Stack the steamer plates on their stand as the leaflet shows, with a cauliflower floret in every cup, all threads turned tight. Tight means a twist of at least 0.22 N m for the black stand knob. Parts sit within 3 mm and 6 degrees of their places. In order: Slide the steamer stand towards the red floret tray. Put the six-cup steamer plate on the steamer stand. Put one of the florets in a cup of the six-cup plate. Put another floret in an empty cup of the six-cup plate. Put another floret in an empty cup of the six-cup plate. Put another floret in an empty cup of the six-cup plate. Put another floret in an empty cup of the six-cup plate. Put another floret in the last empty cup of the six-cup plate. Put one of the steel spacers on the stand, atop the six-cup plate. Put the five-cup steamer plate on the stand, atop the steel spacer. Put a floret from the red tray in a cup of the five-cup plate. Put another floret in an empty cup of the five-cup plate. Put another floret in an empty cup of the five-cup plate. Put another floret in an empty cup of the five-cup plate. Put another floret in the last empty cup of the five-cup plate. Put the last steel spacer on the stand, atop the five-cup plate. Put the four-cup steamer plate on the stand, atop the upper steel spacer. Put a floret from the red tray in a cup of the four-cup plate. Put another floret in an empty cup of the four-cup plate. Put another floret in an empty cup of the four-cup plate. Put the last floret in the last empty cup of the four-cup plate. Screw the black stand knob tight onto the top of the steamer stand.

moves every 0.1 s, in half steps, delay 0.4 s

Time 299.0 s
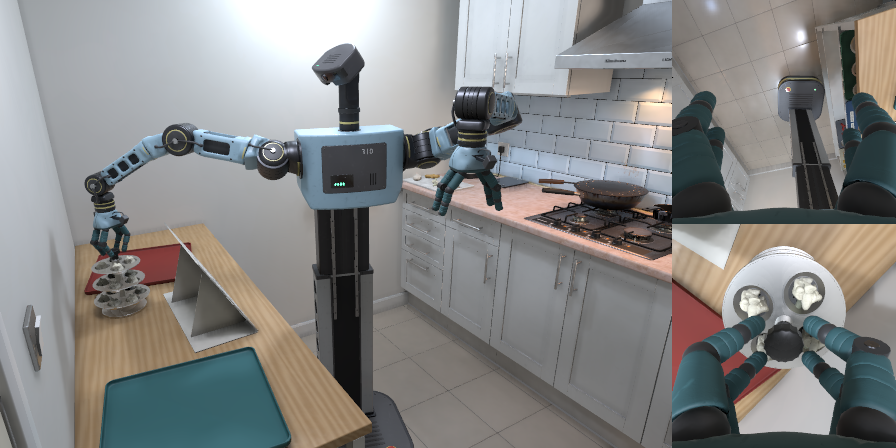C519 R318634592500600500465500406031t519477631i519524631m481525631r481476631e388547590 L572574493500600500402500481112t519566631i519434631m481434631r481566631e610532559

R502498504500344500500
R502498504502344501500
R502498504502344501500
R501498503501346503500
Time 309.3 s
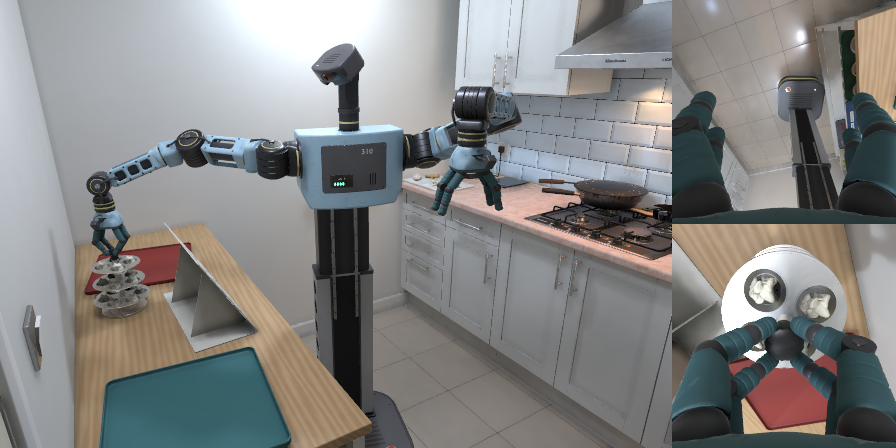C519 R318635593500600500400500497010t519487629i519513630m481513630r481487630e390557607 L572574493500600500402500481112t519566631i519434631m481434631r481566631e610532559

R504498501499632502500
R504498501499648502500r500514494
R504498501498654499500m500486494
R503498502498656499500i500485493
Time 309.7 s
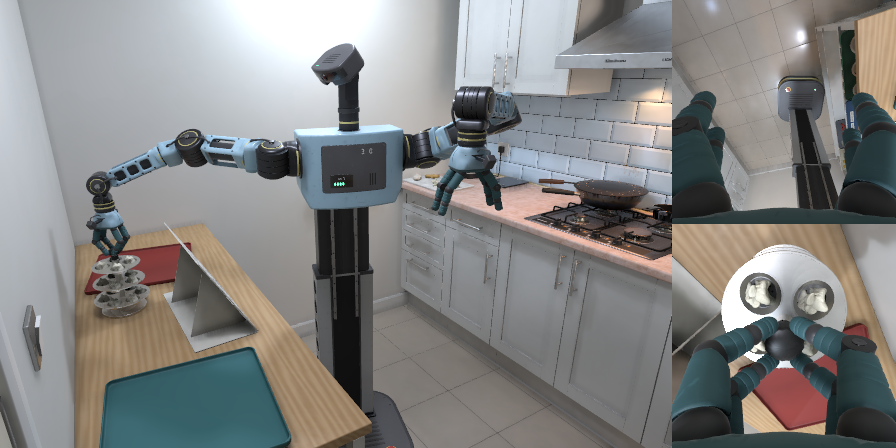C519 R318635593500600500402500517008t519488629i519513630m481513630r481488630e390556607 L572574493500600500402500481112t519566631i519434631m481434631r481566631e610532559

R504498501500656500500
R504498501500658500500
R504498501500656500500
R504498501500658500500
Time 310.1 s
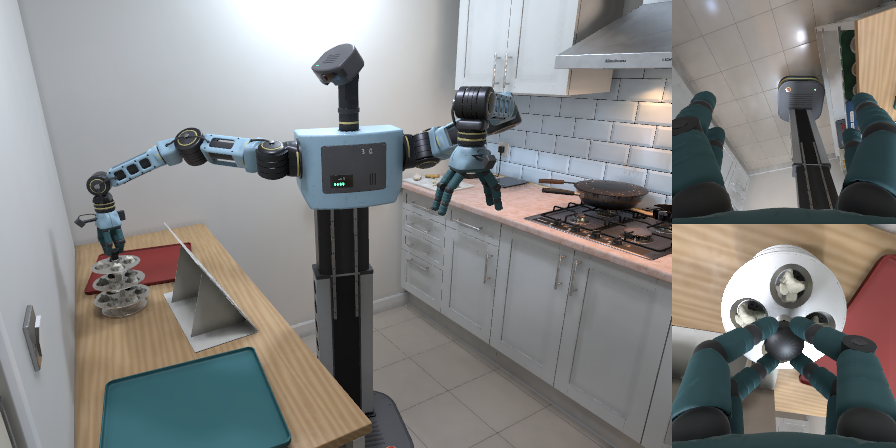C519 R318635593500600500441500581008t519488629i519513630m481513630r481488630e390555606 L572573493500600500402500481112t519566631i519434631m481434631r481566631e610532559

R504498501500656500500
R504498501500658500500
R504498501500656500500
R504498501500658500500
